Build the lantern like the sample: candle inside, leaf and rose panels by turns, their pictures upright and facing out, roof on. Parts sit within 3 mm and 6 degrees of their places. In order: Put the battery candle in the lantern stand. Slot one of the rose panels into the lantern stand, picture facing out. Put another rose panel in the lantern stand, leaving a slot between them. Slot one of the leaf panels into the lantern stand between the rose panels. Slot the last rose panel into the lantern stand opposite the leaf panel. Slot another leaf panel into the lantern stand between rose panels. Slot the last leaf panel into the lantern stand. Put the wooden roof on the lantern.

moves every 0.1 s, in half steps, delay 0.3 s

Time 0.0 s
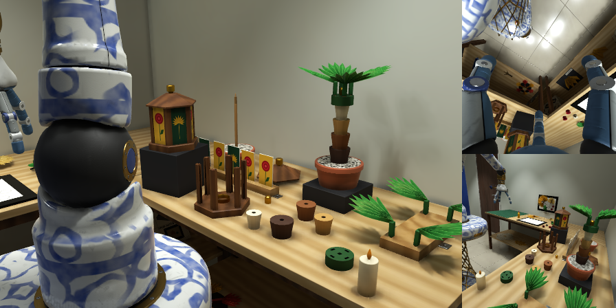C517 R395549436500600499425501566142t500418647i571541647m429541647e454456390

hold
R510500498t500506500i495497500m505497500
R525502499t500512500i490494500m510494500
R551506495t500511500i490494500m510494500
R579510493t500509499i491495499m509495499
R600512490t500506500i491495500m509495500
R607512489t500505500i490495500m510495500
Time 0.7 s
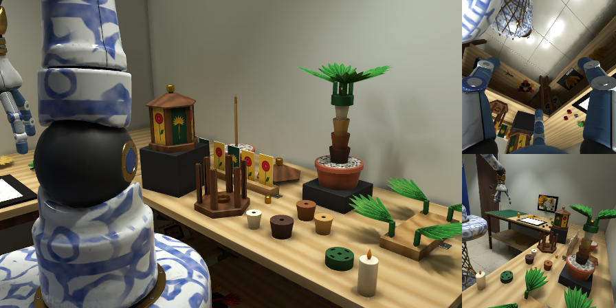C517 R400549435500600499425500566127t500429647i562536647m438536647e455455386

R611514491t500506500i490494500m510494500
R611514491t500507500i490494500m510494500
R613512490t500508500i490494500m510494500
R612512489499498497500t500508500i490494500m510494500
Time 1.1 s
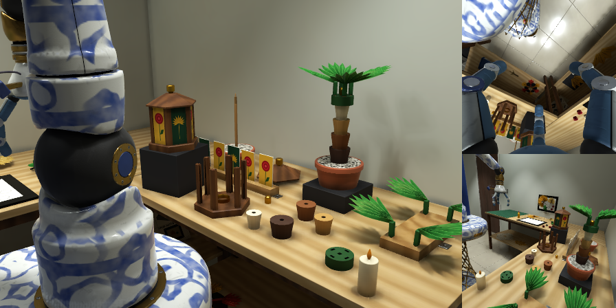C517 R422552433499600500425500566105t500436647i551530647m449530647e453453368

R613512490t500508500i490494500m510494500
R613514490t500508500i490494500m510494500
R611514491t500508500i491495500m509495500
R613512491t500510500i495497500m505497500
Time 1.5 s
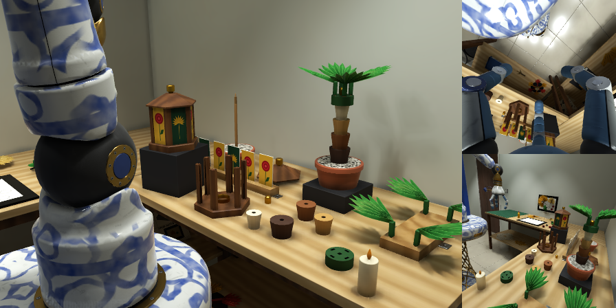C517 R445555431499600500425499566081t500446647i539523647m461523647e450453361

R613512490t500512500i496498500m504498500
R613514490t500512500
R613514490t500504499i492496498m508496498
R613514490t500511496i482490493m518490493
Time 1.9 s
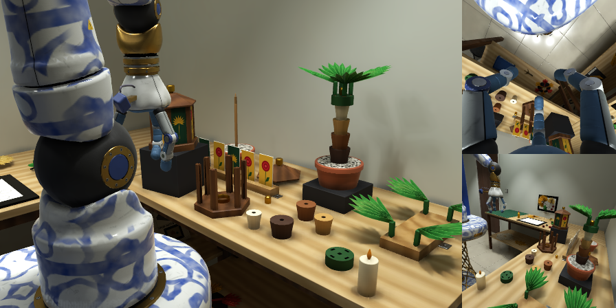C517 R468558429498600500425499566061t500457647i532518647m468518647e452453362

R613516491t500503499i498498499m502498499
R613516490t500501501i506503502m494503502
R613518490
R613518490
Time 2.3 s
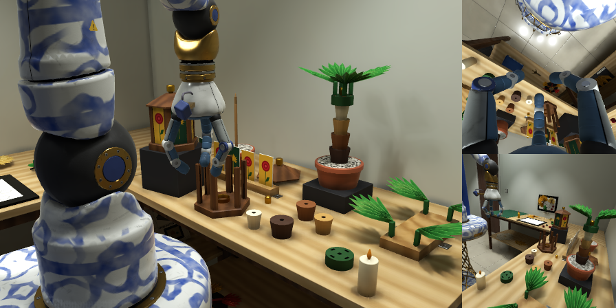C517 R491561427498600500425499566035t500468644i520511643m481512643e459452369

R613520491
R613522491
R611524491
R611528491
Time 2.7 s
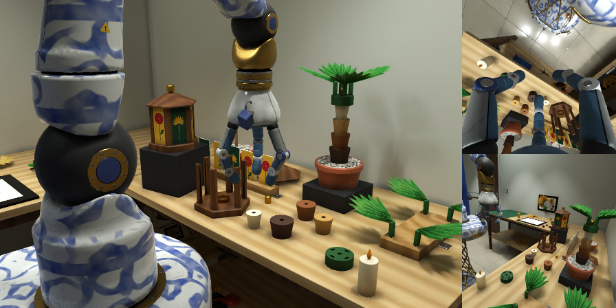C517 R515564425499600500425499566053t500465647i530517647m470517647e471454377

R608532491
R608536491
R604546492
R596558493
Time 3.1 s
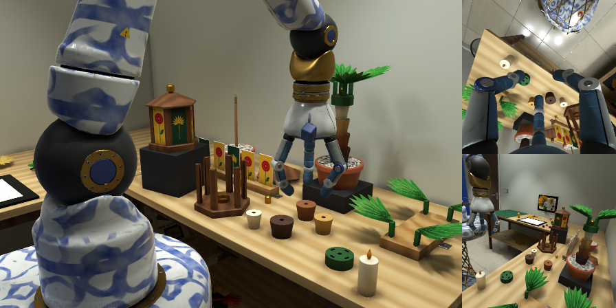C517 R538570423499600500425499566053t500465647i530517647m470517647e486459384

R580572494
R561584498
R538578500
R517558501
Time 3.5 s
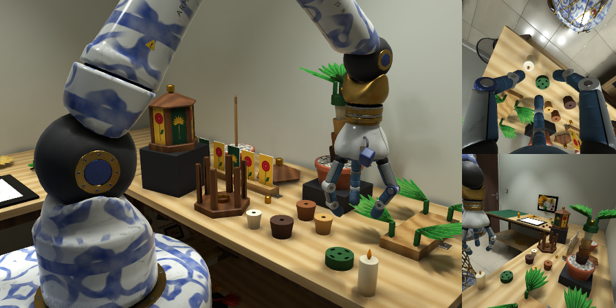C517 R558581421499600500425499566053t500465647i530517647m470517647e503468390

R504532502
R499514502
hold
hold
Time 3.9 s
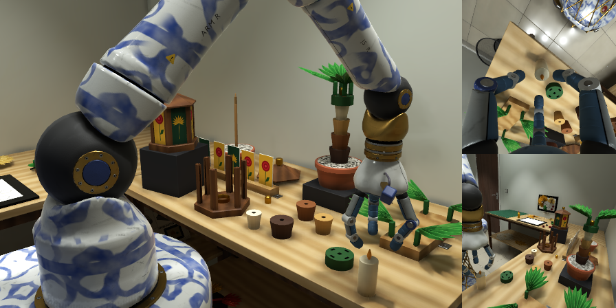C517 R563593421499600500425499566053t500465647i530517647m470517647e511475393

R500500500i499500500m501499500
R496512503t500505500i495497500m505497500
R495528506
R494548508t500505500i495497500m505497500
R492562507499500497500t500505500i495497500m505497500
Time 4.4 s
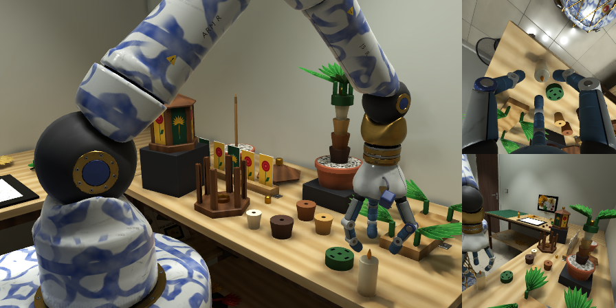C517 R563594421500600500425500566053t500465647i530517647m470517647e511476393

R496556505t500505500i495497500m505497500
R497540501500500500500t500505500i495497500m505497500
R498520499t500505500i495497500m505497500
R500506500t500505500i495497500m505497500
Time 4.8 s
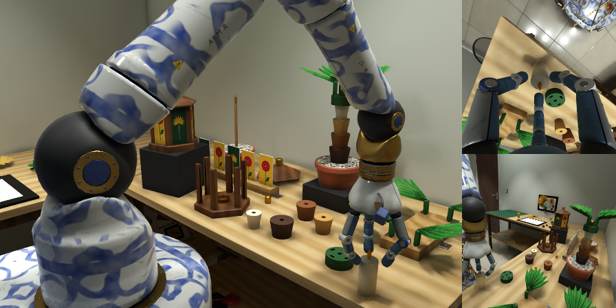C517 R561605422500600500425501566039t500472647i523513647m477513647e515482397

Rt500503499i496498498m504498498
Rt500509496i488493494m512493494
Rt500514493i481489489m519489489
Rt500516492i479488488m521488488
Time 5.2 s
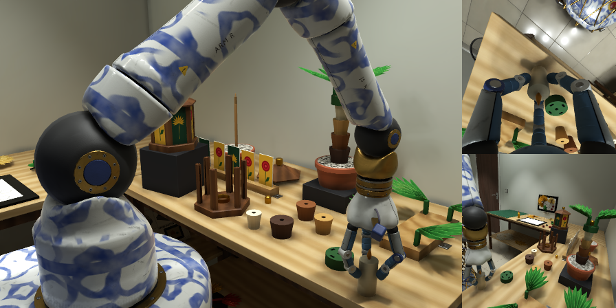C517 R561608422500600500425500566031t500476647i520511648m480511648e516483397

R500496500t500515493
R500486500m520489489
R500470500
R498450499
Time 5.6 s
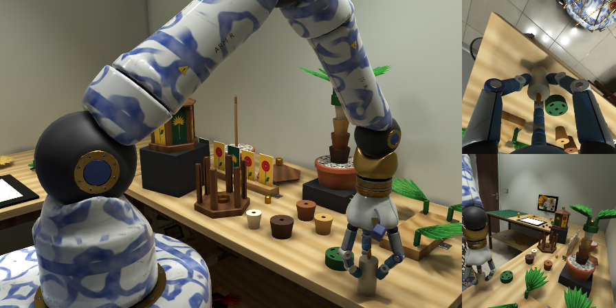C517 R561609422500600500425500566028t500478646i519511646m481510646e516483397

R494432499
R484412501
R470398503
R448402506
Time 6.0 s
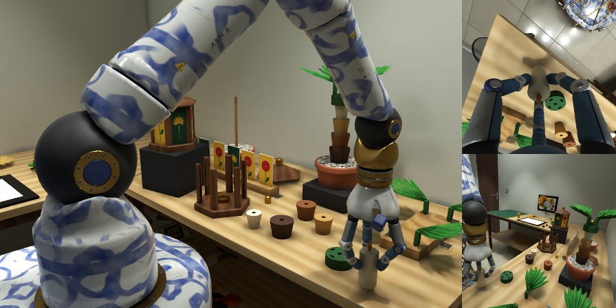C517 R561601422500600500425500566028t500478646i519511646m481511646e512477395

R426416507
R407434509
R396450513
R389466514
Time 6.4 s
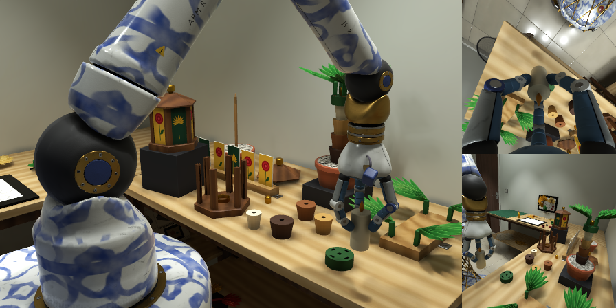C517 R553581423501600500425501566028t500478646i519511646m481511646e497465389

R386476512
R388482511
R395484512
R418486510
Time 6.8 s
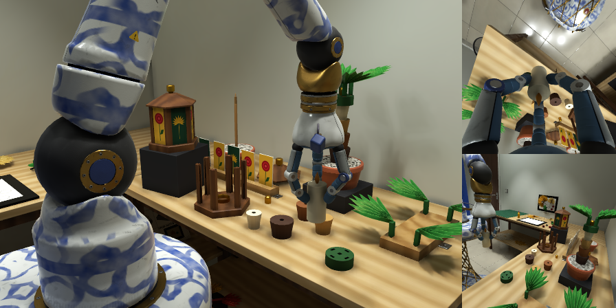C517 R531572426501600500425501566028t500478646i519511646m481511646e481457383

R446488506
R477494502
hold
R499500502
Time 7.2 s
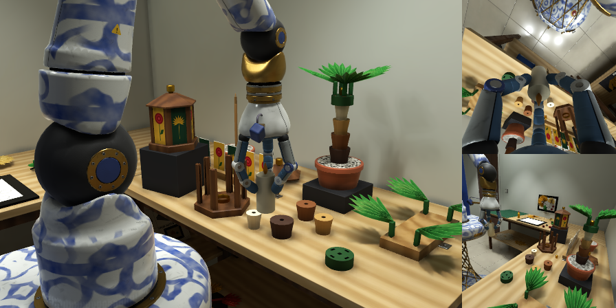C517 R511568428501600500425501566028t500478646i519511646m481511646e471454379

hold
hold
B503505499
B510512497
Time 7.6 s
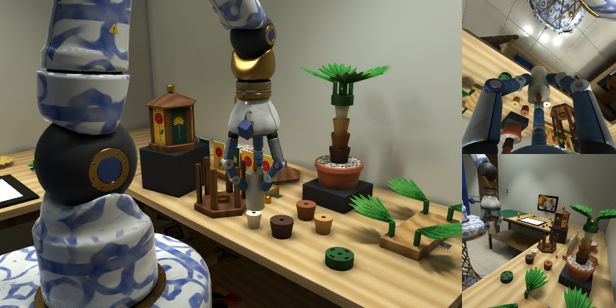C517 R510568428500600499425501566028t500478646i519511646m481511646e471454379

B517522495
B524530493
B529537491
B534543490
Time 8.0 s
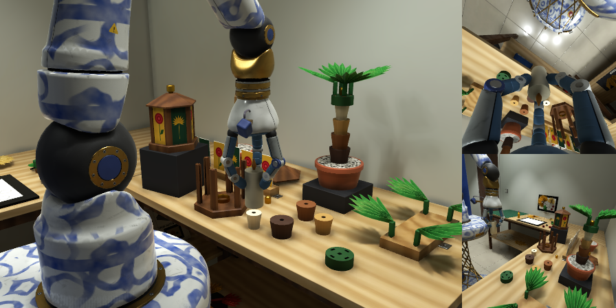C517 R509568433500600500425500566028t500478646i519511646m481511646e470454384

B537548489
B540552488
B542554487
B542554487
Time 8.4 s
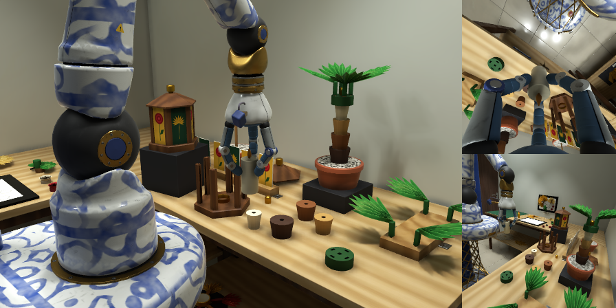C517 R507568454500600500427500569028t500478646i519511646m481511646e467454406

B541552487
B538548488
B535545489
B530539491
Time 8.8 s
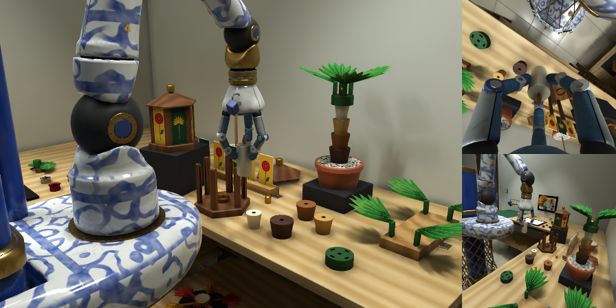C517 R506568480500600499430500571028t500478646i519511646m481511646e464454433

B525532493
B519524495
B512516496
hold
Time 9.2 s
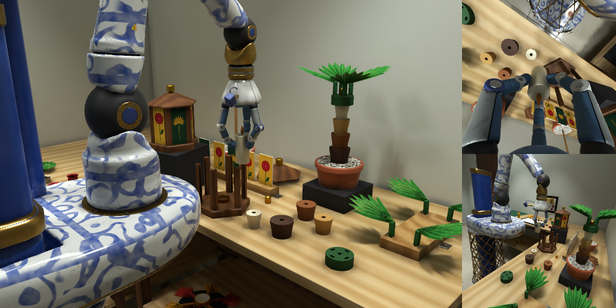C517 R505568499500600499432501573028t500478646i519511646m481511646e462454454

Rm521490489
hold
R500500500
hold
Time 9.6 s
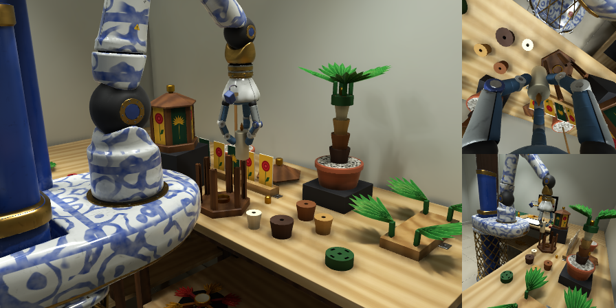C517 R505568504500600499432500574028t500478646i519511646m481511646e462454459

hold
R493494510500508500500
R484488524500520500500
R466488548500538500500
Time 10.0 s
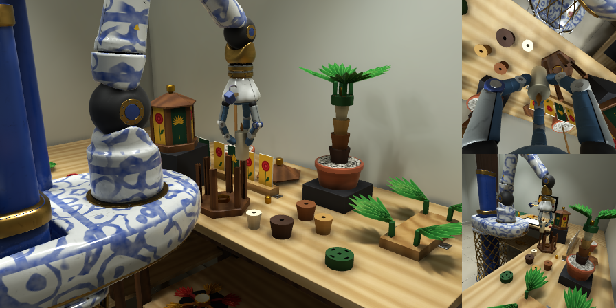C517 R505568503500600499432500574028t500478646i519511646m482511646e462454459

R452494568500552500500
R445506578502558501500
R449516575503554499500
R466524553503536499500
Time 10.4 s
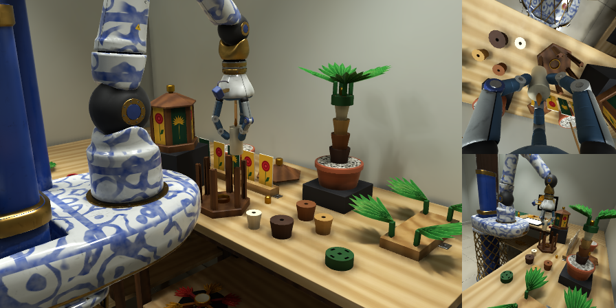C517 R499566513500600499453501588028t500478646i519511646m482511646e461454461

R482526525502518501500
R495516506
hold
R500500500
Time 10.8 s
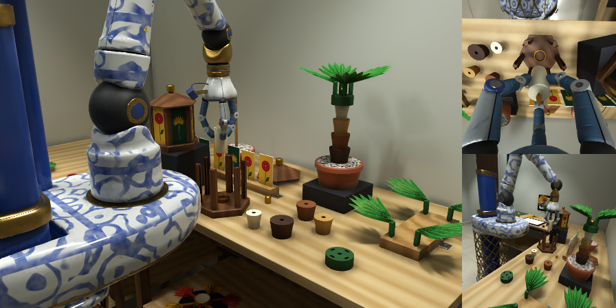C517 R491570524500600499479501598028t500478646i519511646m482511646e463456468

hold
R500502500
R501514498
R504532497
R504560495499500502500
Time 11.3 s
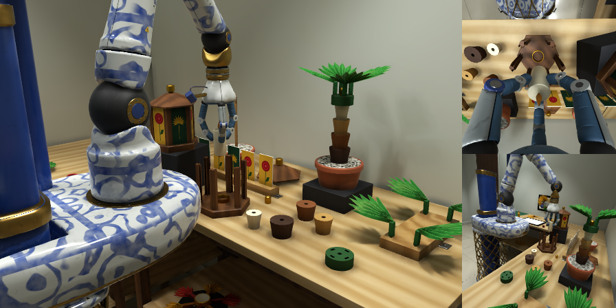C517 R491571524500600500479500598028t500478646i519511646m482511646e464456469

R504584497
R501598498
R499596497
R501572498
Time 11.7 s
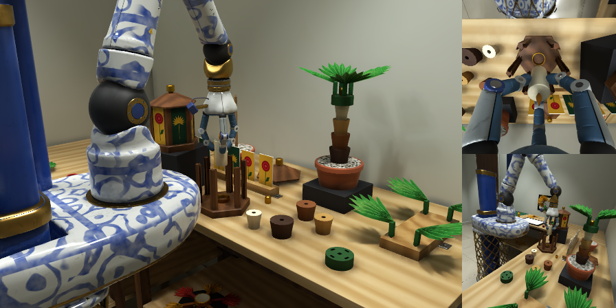C517 R492583523499600499479501598028t500478646i519511646m482511646e469460475

R500544500
R498520499502500501500
hold
hold
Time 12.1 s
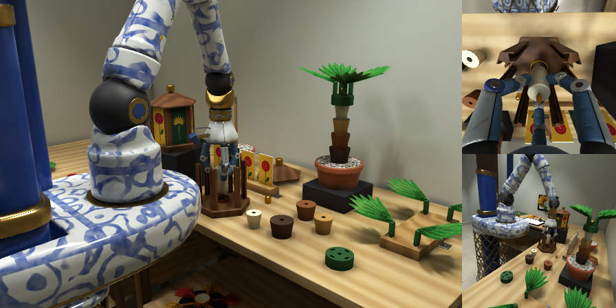C517 R492599523499600499479501598028t500478646i519511646m482511646e476467485

hold
hold
hold
R503502499498500499500
R503506499
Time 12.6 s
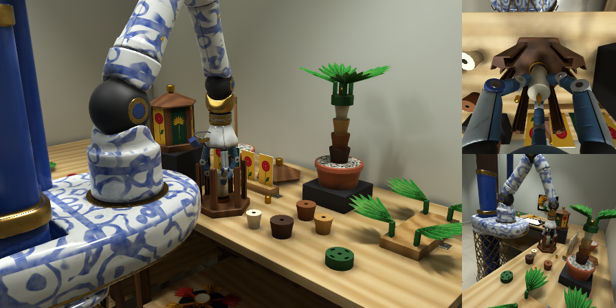C517 R492600523499600500479500598028t500478646i519511646m482511646e477467486

R500508500
R500508500
R500510500
R500510500m520489489
R498508499
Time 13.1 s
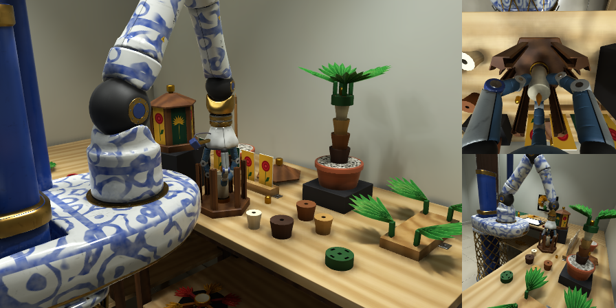C517 R492601523499600499479501598028t500478646i519511646m482511646e477468487

R498506499
R500504500
Rt500511496i484491492m515491493
R500500500t500504499i494497498m505497498
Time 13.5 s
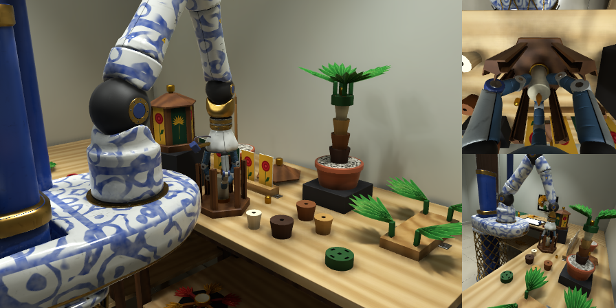C517 R492603523499600499479501598028t500478646i519511646m482511646e478469488

Rt500499500i501500500m500501500
R500500500i501501500m499501500
Rt500498500i501501500m499501500
Rt500498500i501501500m498501500
